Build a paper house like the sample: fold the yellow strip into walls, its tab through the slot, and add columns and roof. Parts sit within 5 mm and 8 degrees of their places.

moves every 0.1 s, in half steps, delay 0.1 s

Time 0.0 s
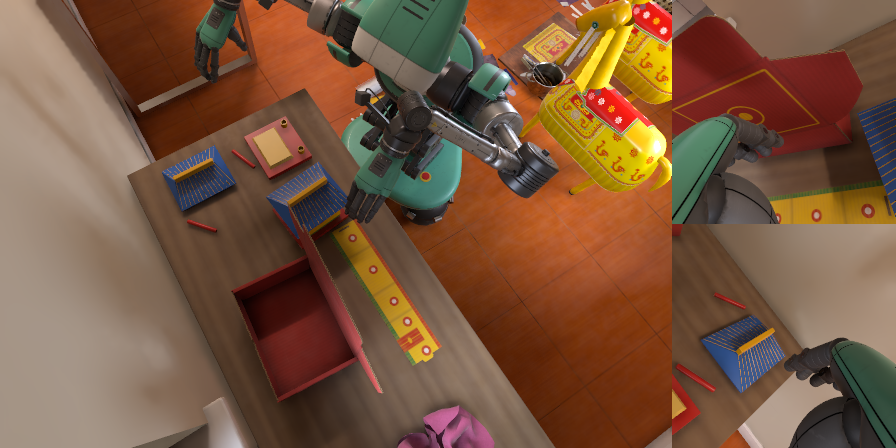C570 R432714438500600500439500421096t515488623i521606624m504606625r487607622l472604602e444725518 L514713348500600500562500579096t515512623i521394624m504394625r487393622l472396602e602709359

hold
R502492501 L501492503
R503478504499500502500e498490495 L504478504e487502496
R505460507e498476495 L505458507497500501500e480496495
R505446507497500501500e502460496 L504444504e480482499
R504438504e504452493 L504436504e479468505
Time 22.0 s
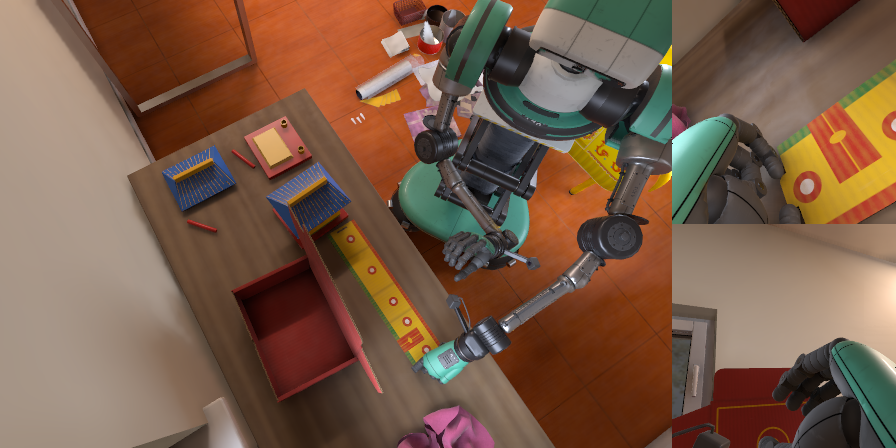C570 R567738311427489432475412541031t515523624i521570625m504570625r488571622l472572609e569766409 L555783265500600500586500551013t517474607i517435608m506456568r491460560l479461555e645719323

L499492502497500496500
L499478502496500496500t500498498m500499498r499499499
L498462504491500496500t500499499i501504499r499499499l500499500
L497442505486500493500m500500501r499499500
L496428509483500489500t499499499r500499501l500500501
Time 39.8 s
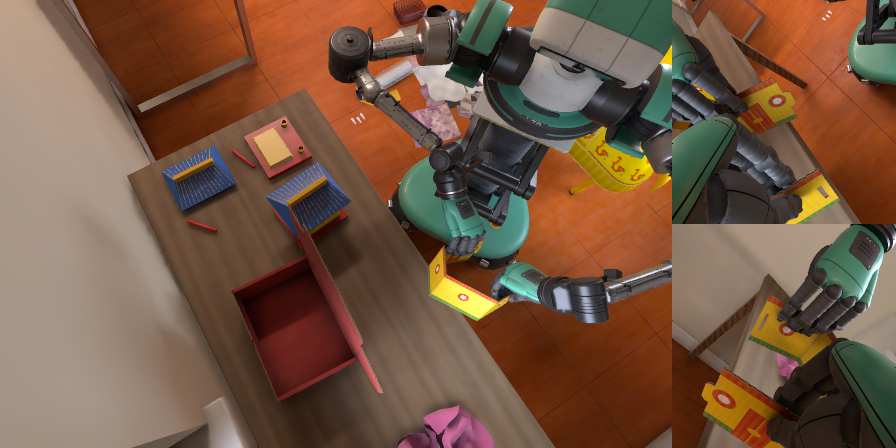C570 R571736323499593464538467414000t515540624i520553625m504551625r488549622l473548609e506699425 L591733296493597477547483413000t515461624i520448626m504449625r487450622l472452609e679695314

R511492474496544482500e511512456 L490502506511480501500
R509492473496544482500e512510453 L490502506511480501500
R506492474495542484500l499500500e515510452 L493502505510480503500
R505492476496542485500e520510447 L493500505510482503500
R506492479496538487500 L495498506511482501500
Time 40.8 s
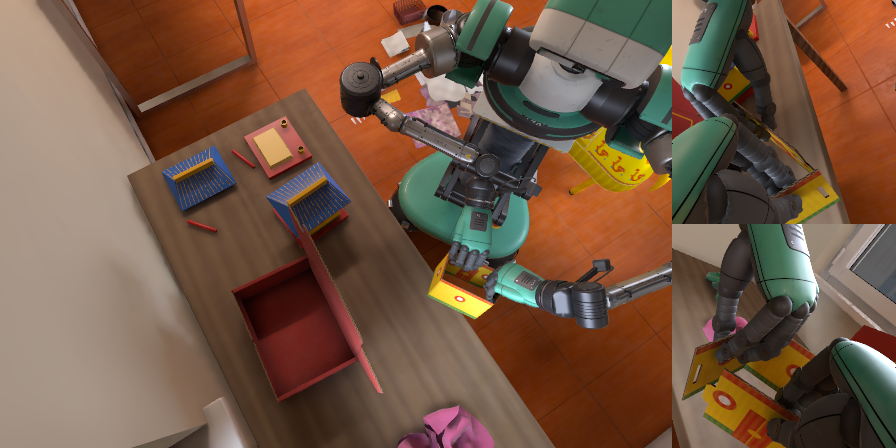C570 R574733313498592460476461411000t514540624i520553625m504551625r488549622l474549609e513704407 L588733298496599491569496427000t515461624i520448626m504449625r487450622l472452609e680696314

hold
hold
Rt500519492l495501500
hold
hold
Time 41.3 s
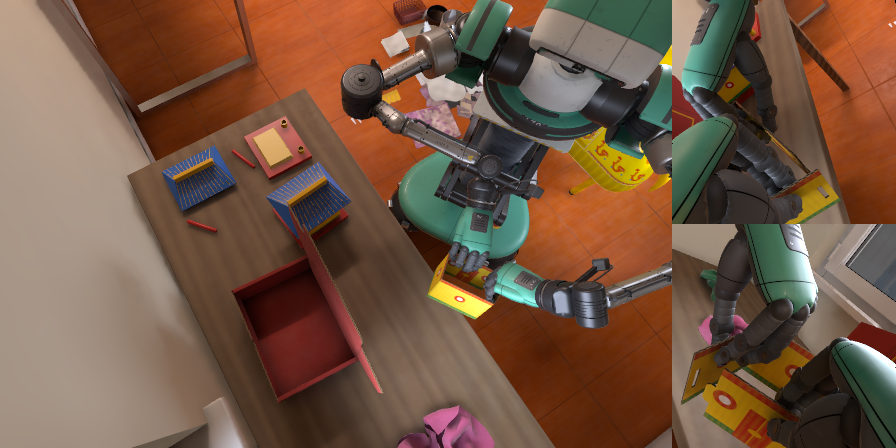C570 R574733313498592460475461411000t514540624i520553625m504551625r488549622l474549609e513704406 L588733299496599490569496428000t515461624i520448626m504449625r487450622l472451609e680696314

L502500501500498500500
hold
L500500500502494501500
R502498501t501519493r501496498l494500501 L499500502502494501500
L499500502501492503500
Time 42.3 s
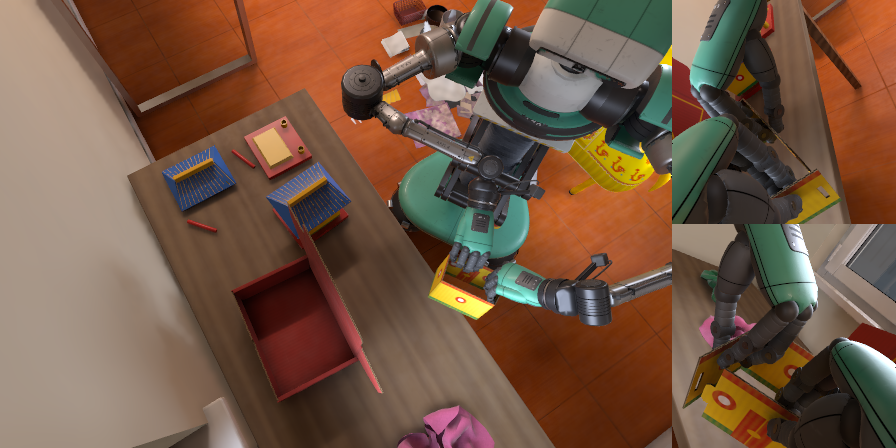C570 R575733312498592460474461412000t514540624i520553625m504551625r488549622l473550610e513704406 L588733299495600492575499434000t515461624i520449626m504449625r487450622l472451609e683697314

R500498500
L500500500499496502500
Rt502519492i500488495l494499500
hold
hold
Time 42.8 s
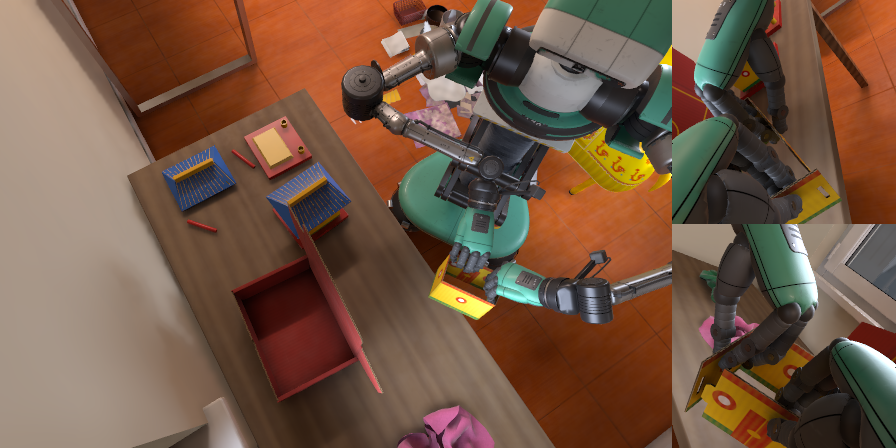C570 R575733312498592460474461412000t514540624i520553625m504551625r488549622l473550610e513704406 L587733299494600492578499437000t515461624i520449626m504449625r487450622l472451609e684697315

L501502503502496501500
L500502504502492501500
L498502504501490503500
L497500501501490503500
L499500502501492503500
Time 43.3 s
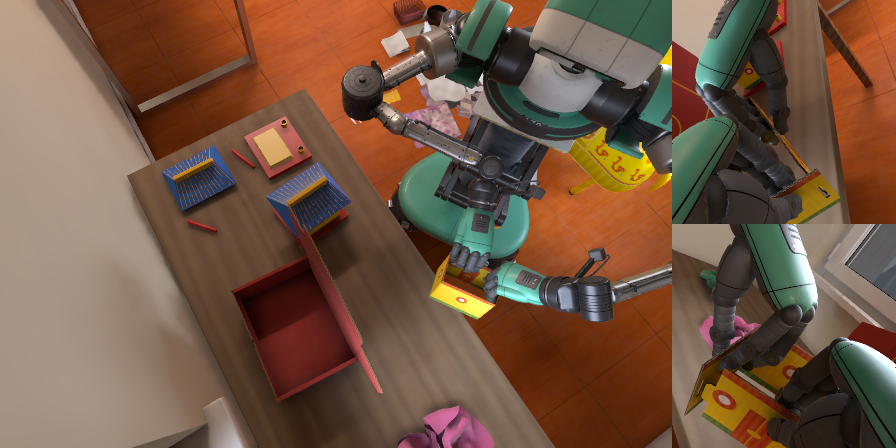C570 R575734312498592460474461412000t514540624i520553625m504551625r488549622l473550610e513704406 L587733300494600493580501440000t515461624i520449626m504449625r487450622l472451609e685697315

L499500502502494501500
L498500499
Rt502519492l492499500 L496500498
L496500498
L496500498
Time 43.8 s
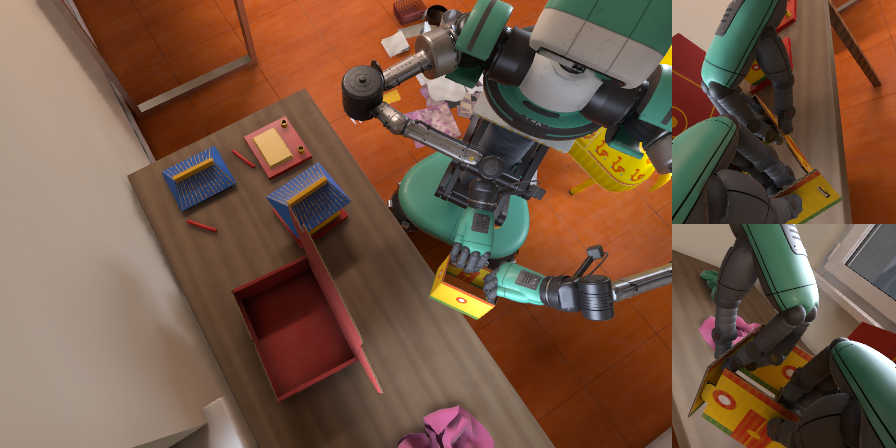C570 R575734312498592460474461412000t514540624i520553625m504551625r488549622l473551610e513704406 L586733300493600494582502443000t515461624i520449626m504449625r487450622l473451609e685697315

L496498498499498502500
L497498501499496502500t500481492i500511495m501507496l499501500
L499500502501492503500
L498500504501490503500
L499500502501490503500i499510496m500507496
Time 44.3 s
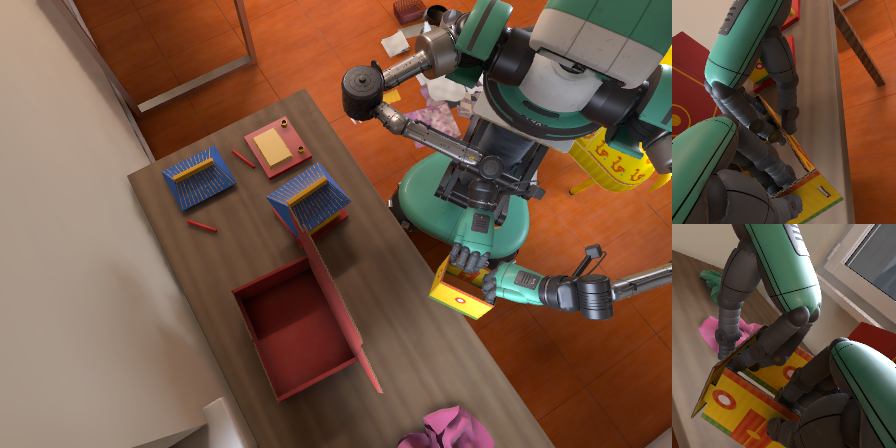C570 R575733312498592460474461412000t514541624i520553625m504551626r488549622l472551610e513704406 L586733300492600494584503446000t515461624i522449625m505449625r487450622l472451609e686697315

L498500504502490501500
L499500502502494501500
Rt503518493l493498499
L500500500
hold
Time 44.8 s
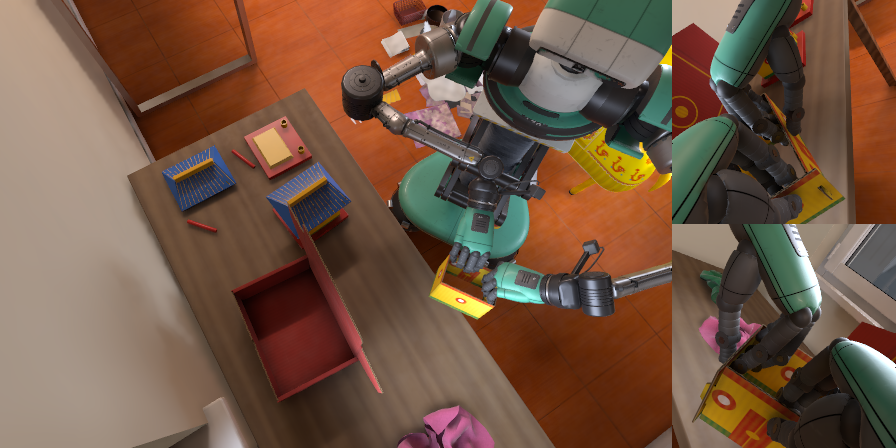C570 R574733312498592460474461412000t515540624i520553625m504551626r488549622l473551610e513704406 L585733300492599494587504450000t515460624i522448626m505449625r487450622l472451609e687698315

Li498509496l501501499
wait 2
Lt500490497i500505498m500504498r500501500l500501500
Lt500501500i501500500m500501500r500500501l500500501
Li501499500m500499500r500499500l500499500
Lt500501500i500499500m500498500r500498499
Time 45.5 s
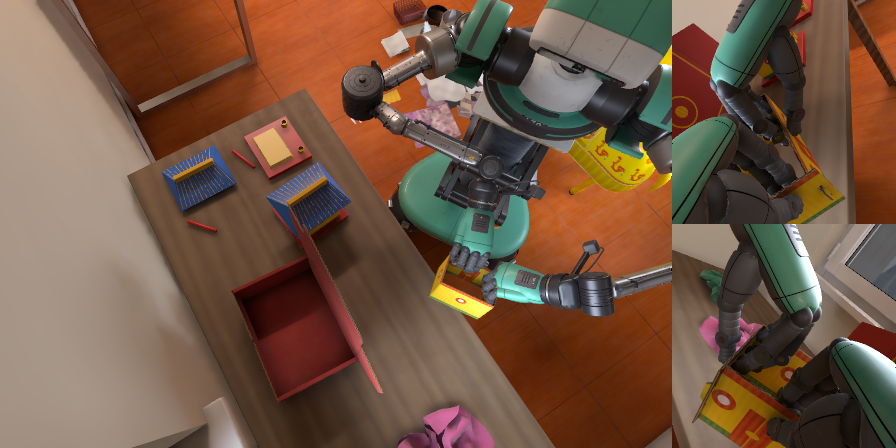C570 R575733312498592460474461412000t515540624i520553625m504551625r488549622l472551610e513704406 L585733300492599494587504450000t515462624i522447626m504448625r487449623l472451610e687698315

Lt500501500i500498500m500498500r500497499l500497500
L500498500t500502500i500497500m500497500r500497500l499497500
L501488503t500509500i500490500m500490500r500489500l500487500
Rt502518493r500497498l496498499 L503472504i500490500m500489500r500489500l500484500e502482501
L504450504t500506500i499492500l500489500
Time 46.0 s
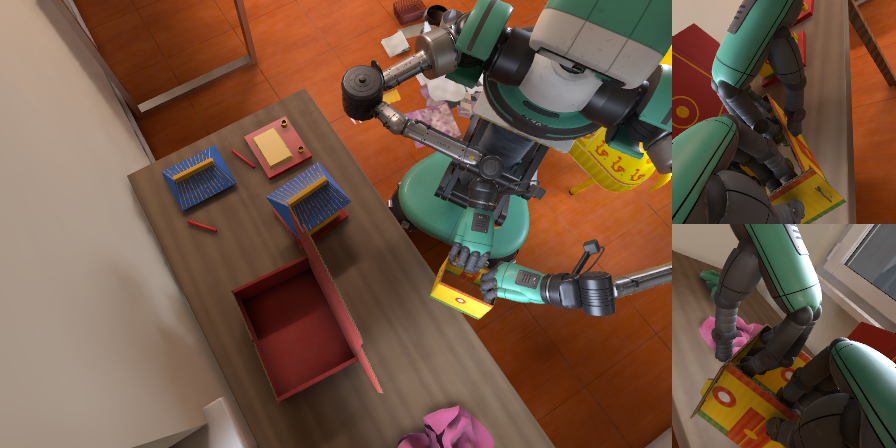C570 R575733312498592460474461412000t515540624i520553625m504551625r488549622l470551610e513704406 L586731300492599494587504450015t515469624i522439626m504439625r487439621l472439609e687696315

Rl498498500 L505438503r500496500l500494500
L504442504
L503458504
L501478503
Rt501518493r500498499l499498499
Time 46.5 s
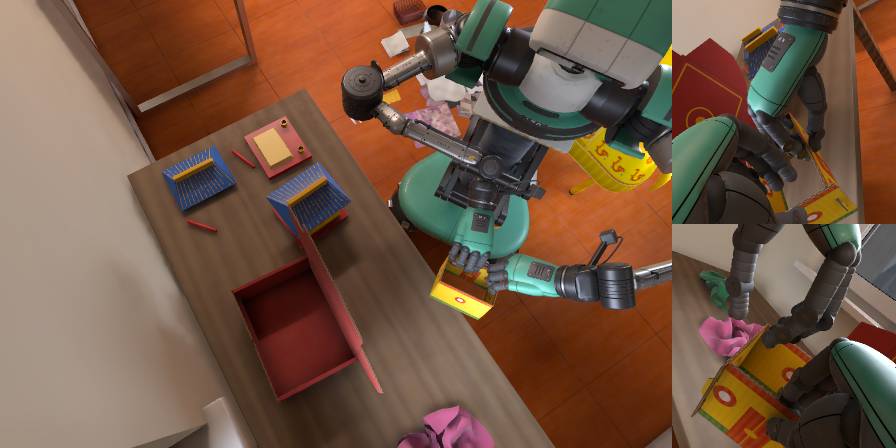C570 R575733312498592460474461412000t515540624i520553625m504551625r487548621l470550610e513704406 L586720301492599494587504450021t515471624i521435626m504435625r487435622l472433609e686692315

L500500500
hold
hold
R487490507502502501500 L518502491494496504500
R470480516t500518493m500495497l500499500 L538506479485490508500
R444464528504502502500e475476555 L570512459474482516500e599510525
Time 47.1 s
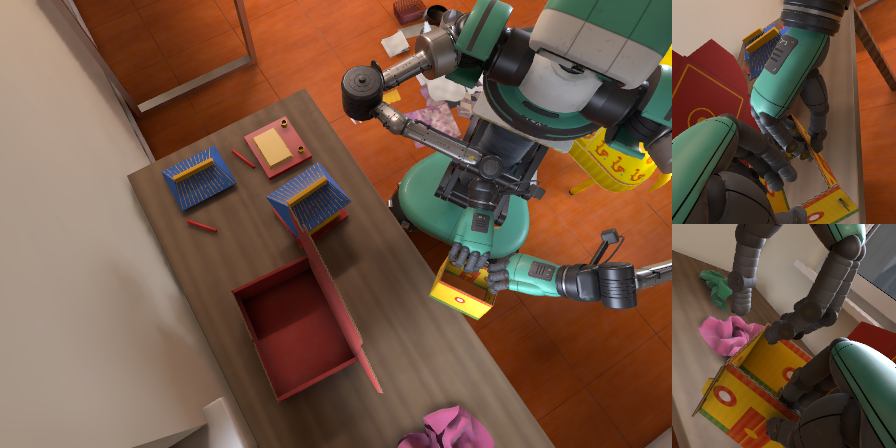C570 R573732313498592461473461412000t515540624i520553625m504551625r487548621l471549609e512703408 L588720300491599491587504452021t515471624i521435626m504435625r487435622l472433609e691693316

R424452540508500502500e471468577 L596516447466476523500e631516543
R407442547508502502500e470468592 L616516442459472529500e650524566
R402440554508502502500m501496498e476474598 L622516444457472532500e649530586
R398444556508504502500e482480598 L623514450456474534500e638528605
R397444558509504500500e489486597 L617510453461476534500
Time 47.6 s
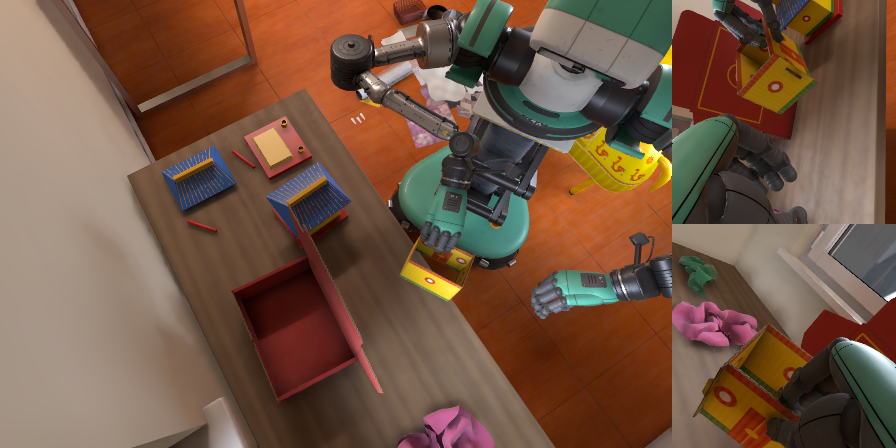C570 R552720324496594466472466410000t515540624i520553625m503551625r487548621l472548609e505697430 L613723285475587457594512469021t515471624i521435626m504435625r487435622l472433609e725698334

R396450560509506500500e496490594 L595506467469482527500
R397454563508506502500e501492592 L564504479479488519500
R396458564508506502500 L532500489488494510500
R394462568509506500500 L512500495
R395468571509508500500
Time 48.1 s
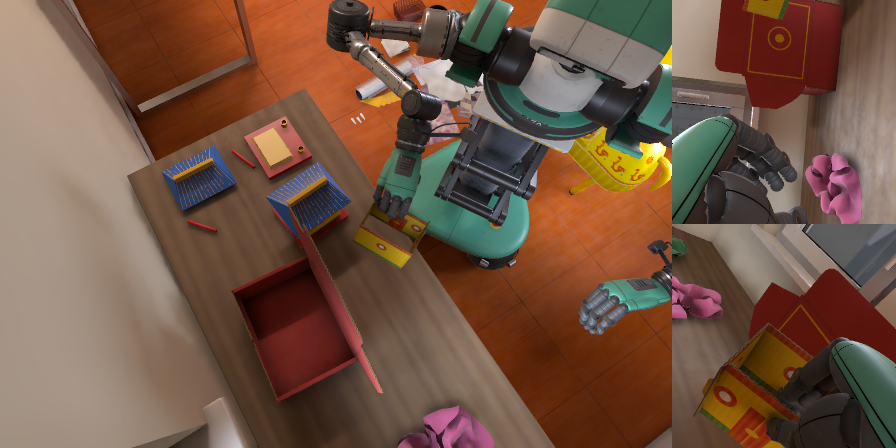C570 R526709339494596472469472409000t515540624i520553625m504551625r487548621l472548609e506695452 L630724279467570437594524476021t515471624i521435626m504435625r487435622l472433609e737700349

R398472574506510501500
R401480578506510501500
R402486581504510500500
R402494585504512500500
R405502587504514500500
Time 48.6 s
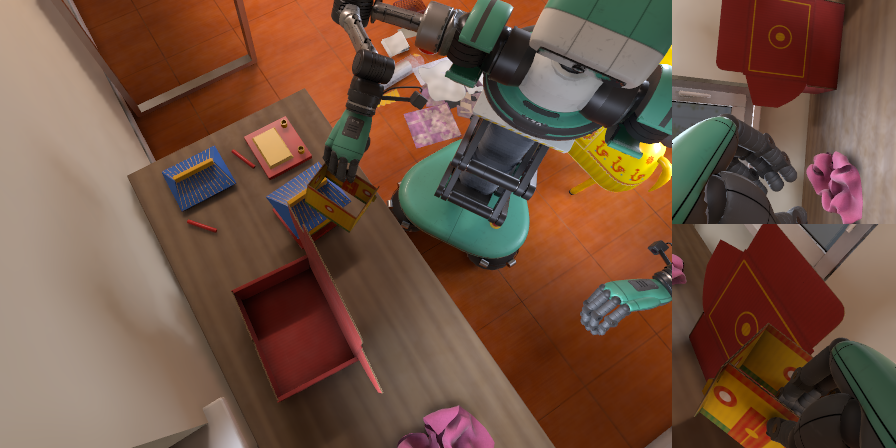C570 R501703358492597477461476411000t515540624i520553625m504551625r487548621l472548609e511697470 L630724279467571437594523476021t515471624i521435626m504435625r487435622l472433609e737700349

R410512591505514498500
R415522594504516497500t499518493r501499500l501500500e536516563
R420532597501516498500e541518561
R426540595499516497500e543520557
R430548595500518496500
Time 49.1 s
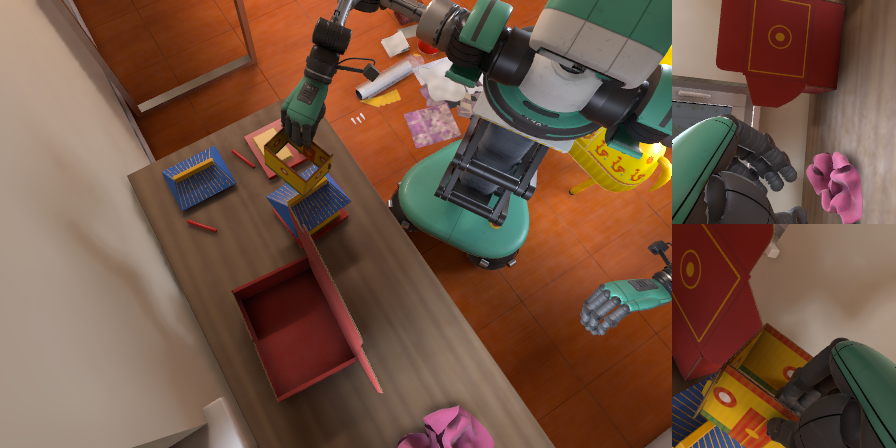C570 R479708381491598480450478416000t514540624i520553625m504551625r487549622l473549609e521701486 L630724279467571437594523476021t515471624i521435626m504435625r487435622l472433609e737700349

R437556596500520496500
R445566596500520496500
R450572596497518496500
R458578593496518496500
R463582591496520496500e553518538
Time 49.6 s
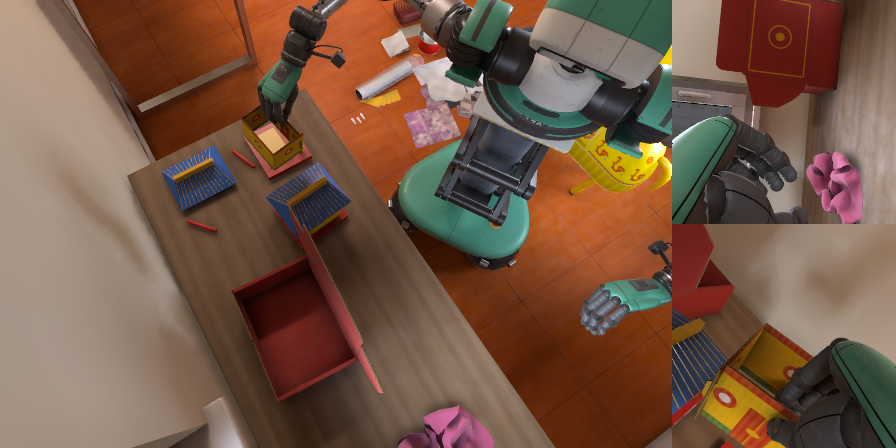C570 R464724404492598480436479426000t514540624i520553625m504551625r488549622l473548609e533703499 L630724279467571437594523476021t515471624i521435626m504435625r487435622l472433609e737700349

R471586581498518495500
R477586569498516495500
R486578547497510496500
R492568530498506499500
R496550512500502500500
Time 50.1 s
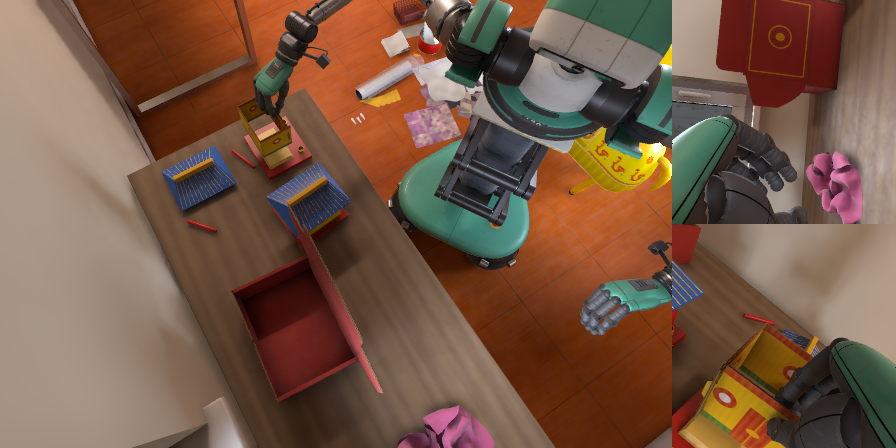C570 R458743420493597479427481435000t514540624i520553625m504551625r488549622l473548609e541706503 L630724279467571437594523476021t515471624i521435626m504435625r487435622l472433609e737700349

R498534504
R501514498
hold
hold
R500498500
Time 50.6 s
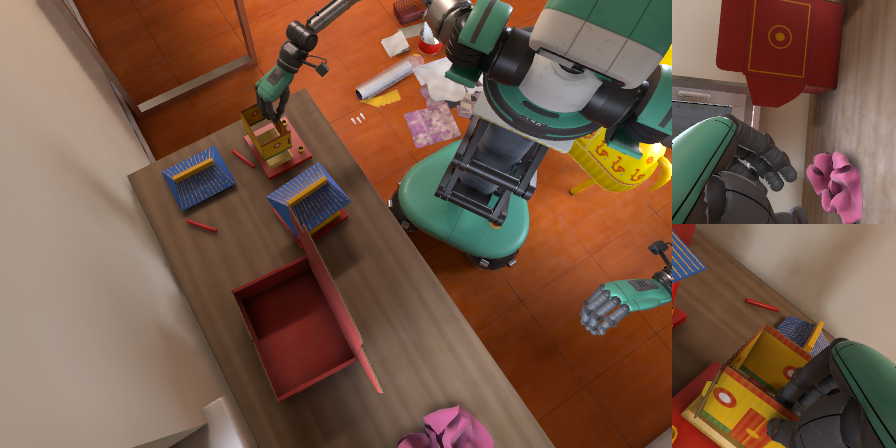C570 R457751422493597479426481435000t514540624i520553625m504551625r488549622l473548609e542706504 L630724279467571437594523476021t515471624i521435626m504435625r487435622l472433609e737700349

hold
R500500500 L500500500
hold
L500502500
hold
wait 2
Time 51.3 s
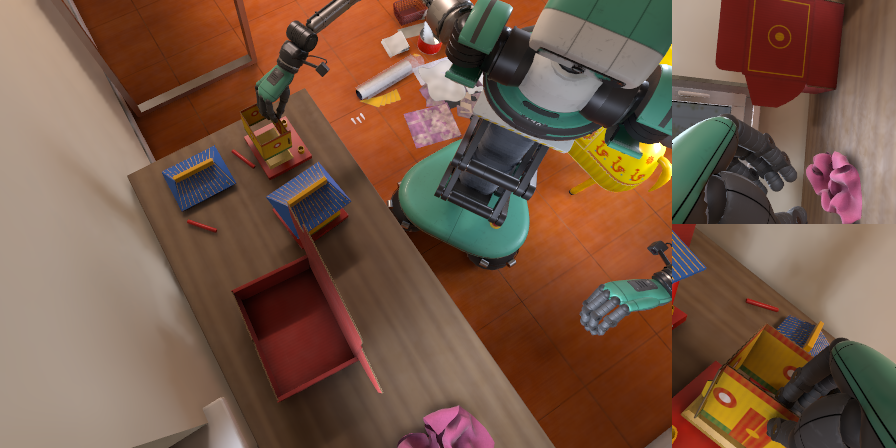C570 R457751422493597479426481435000t514540624i520553625m504551625r488549622l473548609e542706504 L630724279467571437594523476021t515471624i521435626m504435625r487435622l472433609e737700349

R503502495499502497500e500506500
R505504489
R510510485498502495500
R512516486498502495500
R508516488498502495500
R503512495
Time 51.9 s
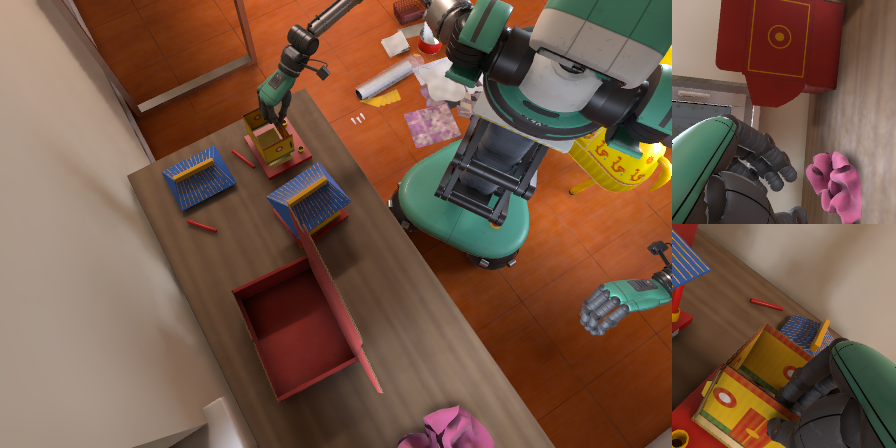C570 R459753419496597478424483437000t514540624i520553625m504551625r488549622l473548609e540706503 L630724279467571437594523476021t515471624i521435626m504435625r487435622l472433609e737700349

hold
hold
hold
R502500501
R502504501
R502506501
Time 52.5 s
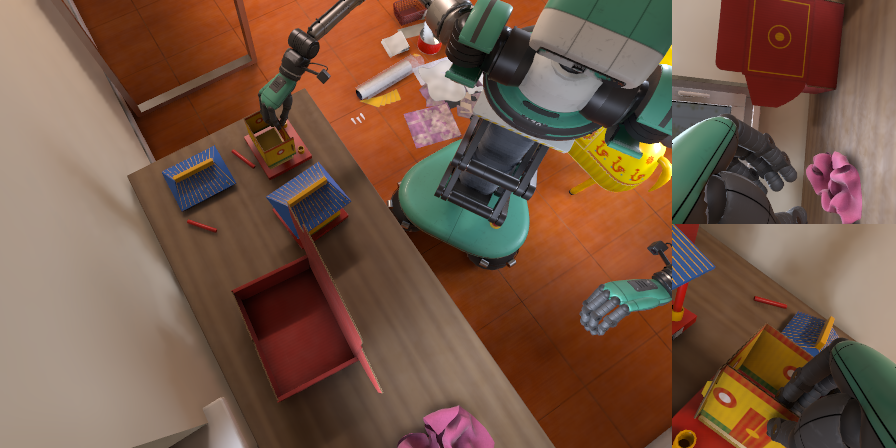C570 R460755419497597477424483437000t514540624i520553625m504551625r488549622l473548609e540706503 L630724279467571437594523476021t515471624i521435626m504435625r487435622l472433609e737700349

R502508501
R500508500
R500508500
R500508500
R500508500
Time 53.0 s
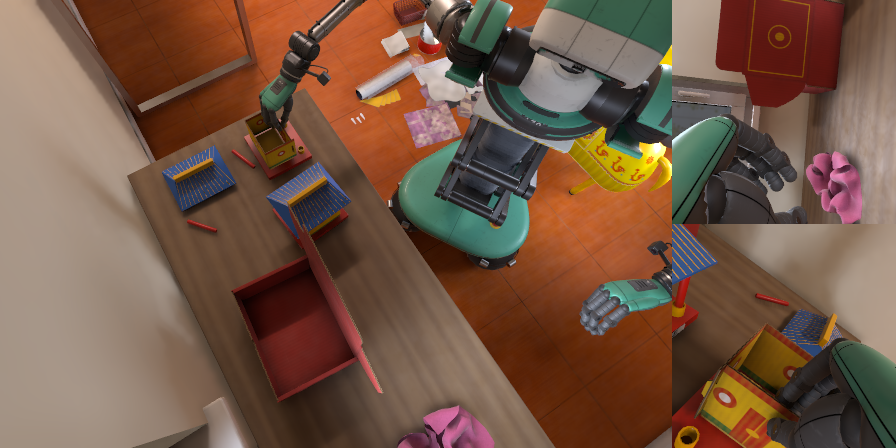C570 R460757419497597477424483437000t514540624i520553625m504551625r488549622l473548609e540706503 L630724279467571437594523476021t515471624i521435626m504435625r487435622l472433609e737700349

R500510500
R500510500
R500510500
R500508500
R500506500
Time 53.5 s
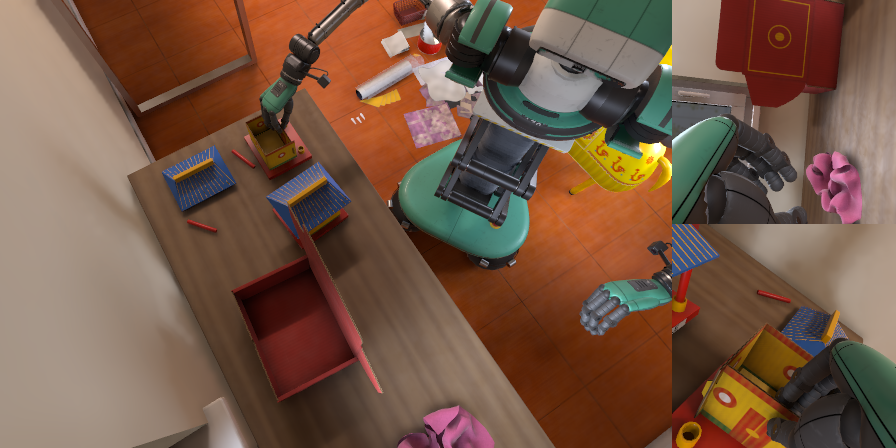C570 R460759419497597477424483437000t514540624i520553625m504551625r488549622l473548609e540706503 L630724279467571437594523476021t515471624i521435626m504435625r487435622l472433609e737700349

hold
R500500500
hold
hold
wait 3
Rt500515494i500489496r500498499
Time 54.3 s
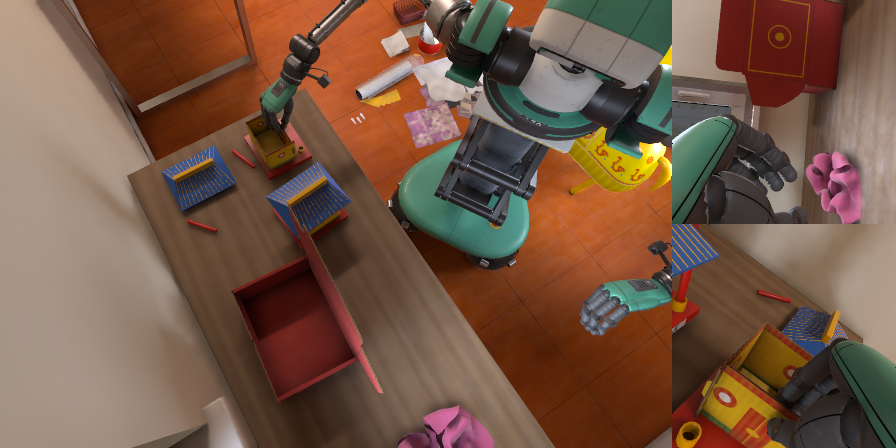C570 R460759419497597477424483437000t514540624i520553625m504551625r488549622l473548609e540706503 L630724279467571437594523476021t515471624i521435626m504435625r487435622l472433609e737700349

R500500500498500499500t500506498i500496499m500498499r500499500
Rt500499500i500501500m500501500r500501500
R500500500500500500500t500499500l500501500
Rt500499500i500502500m500502500r500502500l500503500
Rt500498500i500502500m500502500r500503500l500504500
R499492502t500496500i500504500m500505500r500505500l500505500
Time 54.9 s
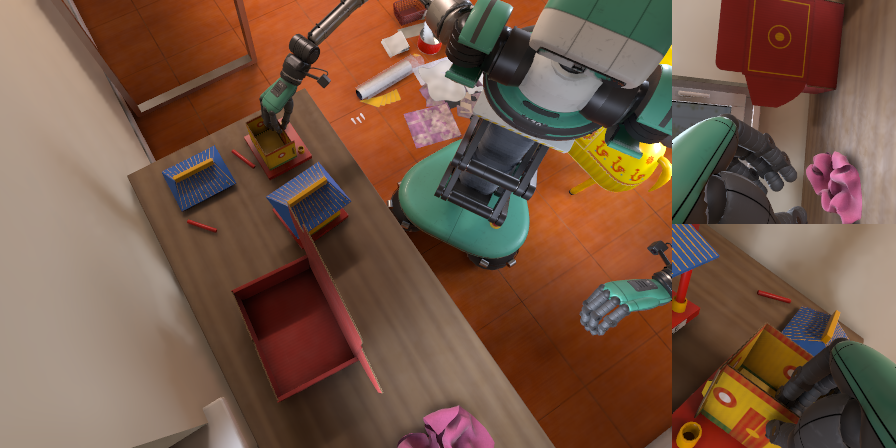C570 R460759419497597477424483437001t515538625i520556626m504553625r487550622l473550609e540706503 L630724279467571437594523476021t515471624i521435626m504435625r487435622l472433609e737700349

R500482504t500490500i500509500m500511500r500513500l499512500
R501466507t500492500i501508500m500510500r500510500l499513500
R502456510r500508500l500510500
R503448513r500504500l500506500
R502448514
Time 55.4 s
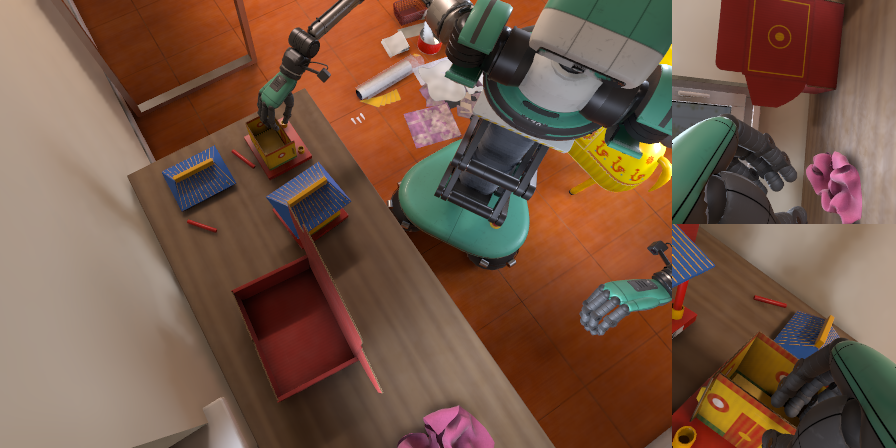C570 R460752420497597477424483437020t515529624i521564626m504564625r487563622l472565609e542705504 L630724279467571437594523476021t515471624i521435626m504435625r487435622l472433609e737700349

R502458510
R499472506
R501486503e502506501
hold
hold
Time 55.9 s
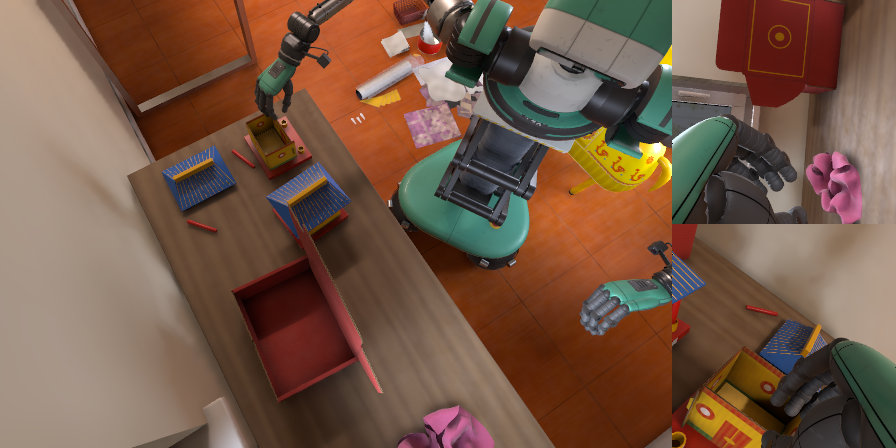C570 R460744422497597477424483437021t515529624i521565626m504565625r487565622l472567609e543705505 L630724279467571437594523476021t515471624i521435626m504435625r487435622l472433609e737699349

hold
hold
Rt500499500i500502500
Rt500490502i499512502m501493494r500496497l501499500
Rt500476502i497527502m502481477r502481484l504488495
Rt500466500i495533499m502480461r503474463l507474480
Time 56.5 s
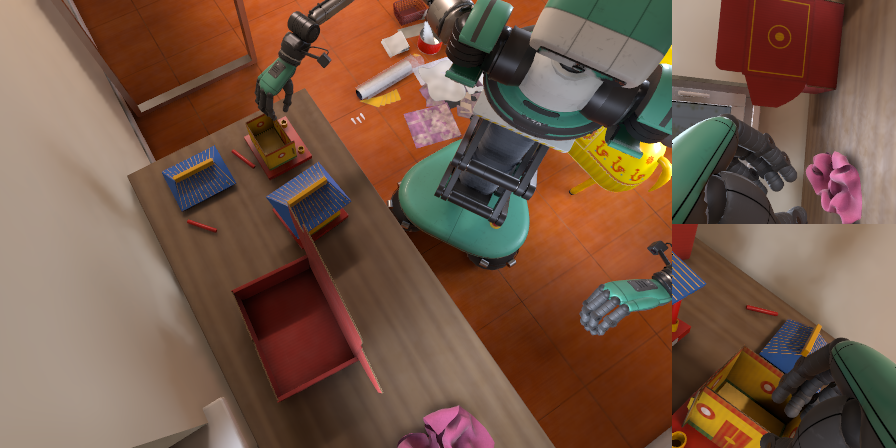C570 R460744422497597477424483437033t515519626i520578628m504555617r488558617l474563608e543706505 L630724279467571437594523476021t515471624i521435626m504435625r487435622l472433609e737700349

Rt501469497i496527496m502489463r502481453l506474461
Ri497515496m501499477r500495463l502487461
Rm500499490r500502482l500498476
Rt500497499m500499494l500501489
Rm500500495r500500498
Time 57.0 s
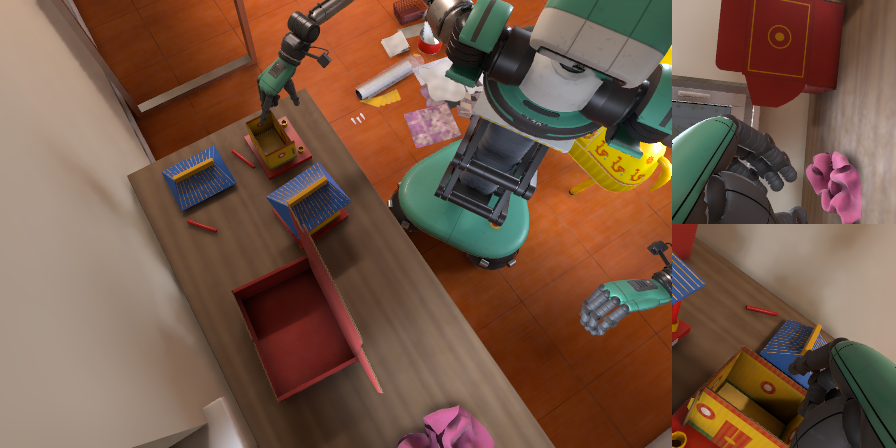C570 R460744422497597477424483437071t515488623i515605624m506543577r490540567l479539563e543706505 L630724279467571437594523476021t515471624i521435626m504435625r487435622l472433609e737700349

R494500499t500509501i500495501r500500499l500500496
R486498497500498500500t500515502i500489502m500500499l500500498
R472496493501496498500t500515499i500489501
R459496488502494496500t500512494i500488496
R446496487503494495500t500511486i500489490
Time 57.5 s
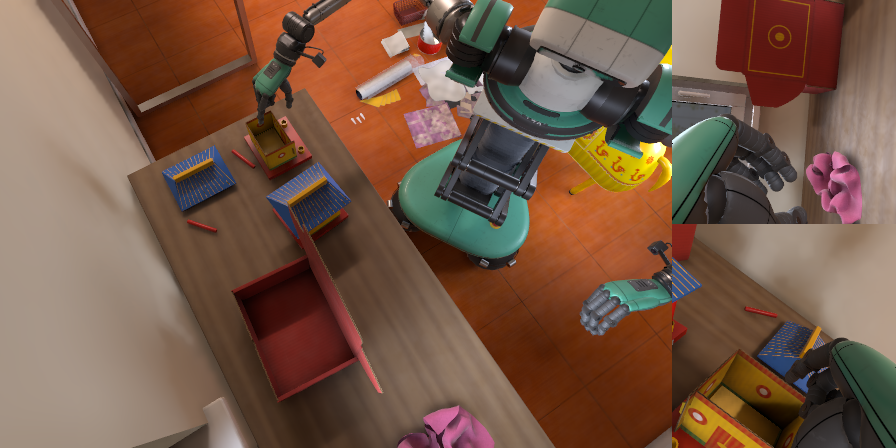C570 R455744421499597478426484435047t515505623i515591625m506543574r490540566l478539560e538705502 L630724279467571437594523476021t515471624i521435626m504435625r487435622l472433609e737700349

R439498483505492494500t500510484i500488484
R437500482505492494500t501509488i501489486
R436504479504492496500t501512494i501489492
R437508482503492495500t501510498i501490498
R438510480504492496500t501504500i501495500
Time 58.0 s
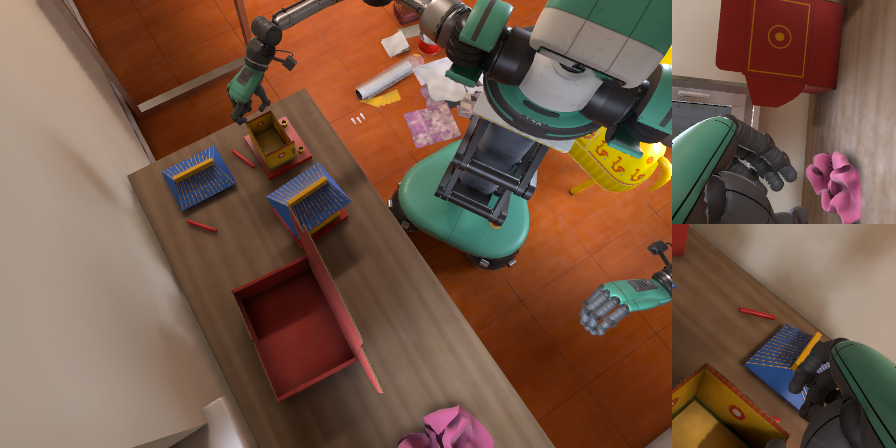C570 R440745416506598481430491429020t517523607i517572608m506543574r490540566l478539560e523703489 L630724279467571437594523476021t515471624i521435626m504435625r487435622l472433609e737700349

R441516479504492496500i501495500
R444522479504492496500t500499500
R446528478504492496500i500497500
R451534478506494496500t500504500
R459540479506494496500t500501499
